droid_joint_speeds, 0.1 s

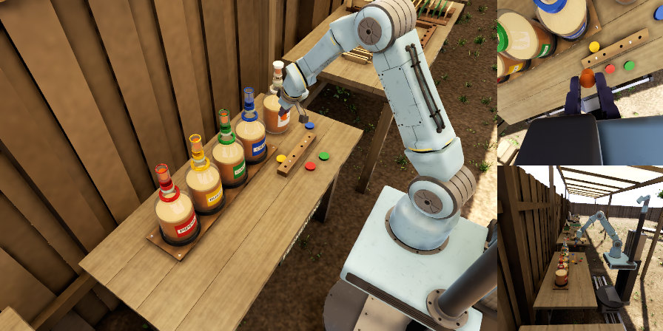R joints 15 34 -3 109 3 20 -15, 585 -160 303, 33 -9 -94, -26 -97 0, 21. Torso joints 591. Base. Camera 146 667 1050, 39 -55 -74, -83 -56 -3

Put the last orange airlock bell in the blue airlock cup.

[-0.21, 0.06, -0.16, -0.72, -0.27, 0.78, 0.00, 0.79, 0.000, 0.000, 0.000, 0.00]
